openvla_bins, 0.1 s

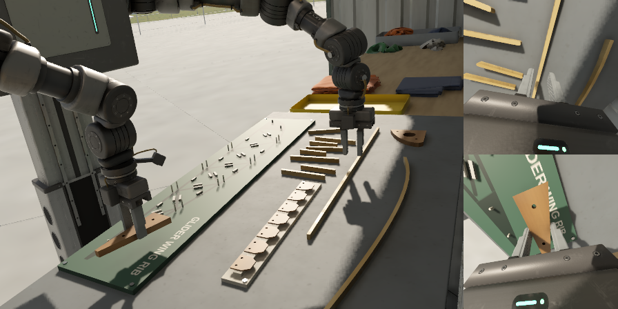R -204 157 855, 13 93 35, 73 15 -67, 37. L 335 -11 1124, 13 92 36, 86 8 -50, 28. Base. Camera 498, -13 -92 -36

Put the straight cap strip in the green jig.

123 127 138 127 124 126 0 128 128 129 128 128 128 65 128 128 128
